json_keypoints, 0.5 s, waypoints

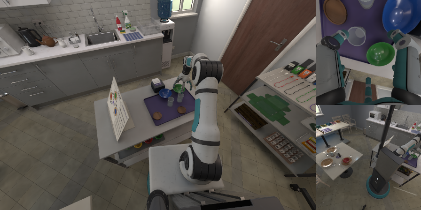R 716 -112 251, -1 0 -100, 96 -26 -1, 145, tips 0 -81 147, 76 -25 147, 47 65 147, -48 65 147, -76 -25 147. Base. Head -5 54. Camera 17 180 947, 58 -5 -81, -9 -100 0
{"arm": {"points": [716.8, -111.4, 371.1, 636.2, -89.7, 251.7, 795.6, -133.5, 250.5], "thumb": [0.0, -81.1, 146.6], "index": [76.4, -25.3, 146.9], "middle": [47.1, 64.8, 146.7], "ring": [-47.6, 65.4, 146.6], "little": [-76.4, -24.8, 146.9]}, "base": [0.0, 0.0, 0.000], "head": [-0.087, 0.943]}

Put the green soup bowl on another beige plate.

{"arm": {"points": [781.5, -112.2, 370.9, 702.6, -87.5, 251.0, 860.1, -137.5, 250.8], "thumb": [0.0, -81.0, 146.7], "index": [76.4, -25.4, 146.9], "middle": [47.2, 64.3, 146.6], "ring": [-47.5, 65.5, 146.6], "little": [-75.7, -24.7, 146.8]}, "base": [0.0, 0.1, 0.000]}
